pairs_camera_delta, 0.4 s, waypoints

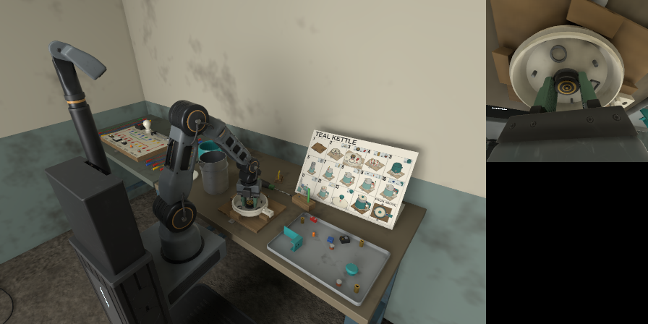R 30 173 1157, 6 88 48, 97 6 -24, 38. Base. Camera 736, -6 -88 -47

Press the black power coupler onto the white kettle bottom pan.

position x=+1 y=+12 z=+7 rotation rx=+0.0 ry=+0.7 rz=+0.5 grip=-38 | base forward=+0 left=+0 turn_left=-0.1
